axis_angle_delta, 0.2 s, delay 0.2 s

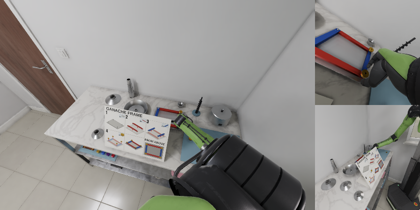R 416 -487 47, -1 0 -100, 54 -84 0, 26, tips 15 19 124, 15 75 125, 6 44 74, -10 40 66. Base. Head -38 48. Camera 112 -49 837, 53 -41 -74, -62 -79 0

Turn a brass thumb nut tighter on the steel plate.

position: 0.0 0.0 -0.8; rotation: -0.01 0.03 1.00 1.3; gripper: 2.6; thumb: 0.0 0.0 0.0; index: 0.0 0.0 0.0; middle: 0.0 0.0 0.0; ring: 0.0 -0.1 0.0
base: 0.0 0.0 0.0
